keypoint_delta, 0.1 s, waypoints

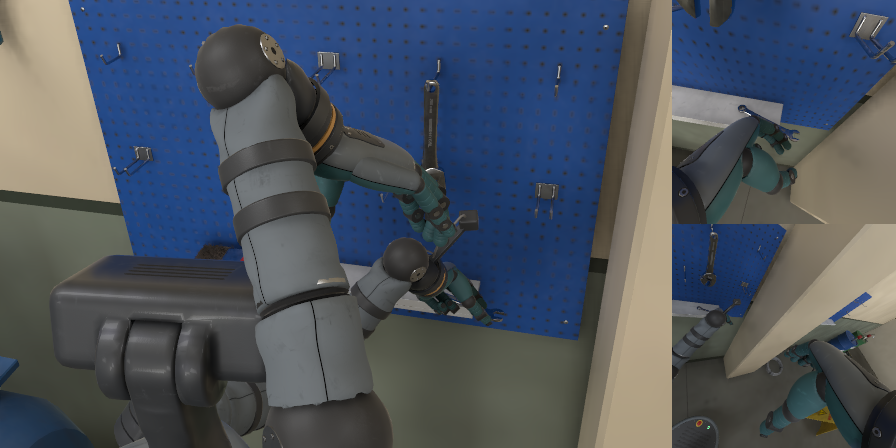R 5 389 564, 0 100 0, 88 0 47, 96, tips 15 -12 123, 21 106 124, 4 106 125, -13 107 122, -28 104 102. L 180 781 924, 63 77 -12, 12 -25 -96, 28, tips 15 -25 124, 23 -68 125, 7 -68 125, -10 -40 66, -21 -39 60. Camera 842, -3 54 84, 100 6 0

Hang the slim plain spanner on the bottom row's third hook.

R500500500500500500500500500 L482519492531471511524479498t500500500i500500500m500500500r500500498l500500500
